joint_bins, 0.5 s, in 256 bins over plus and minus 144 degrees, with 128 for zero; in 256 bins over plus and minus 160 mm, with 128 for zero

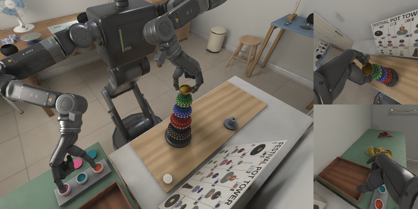R joints 38 84 -46 123 29 -79 142, 454 -464 997, 63 10 -77, 13 -99 -2, 58, tips 15 -3 124, 15 97 125, 6 44 74, -10 41 66, -21 39 59. L joints 119 2 -102 90 89 -102 126, 450 -21 1118, 0 0 -100, -72 -70 0, 42, tips 15 -17 125, 24 -74 126, 6 -74 126, -10 -40 66, -21 -39 60. Torso joints 326. Base. Camera 749 -382 1515, -55 41 -73, 61 79 -1

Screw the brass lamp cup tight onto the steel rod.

128 128 128 128 128 128 128 156 128 128 128 128 128 128 128 128 128 128 128 128 128 128 128 127 139 130 139 120 145 101 66 128 115 126 128 131 127 128 136 126 128 128 125 129 128 125 128 128 128 128
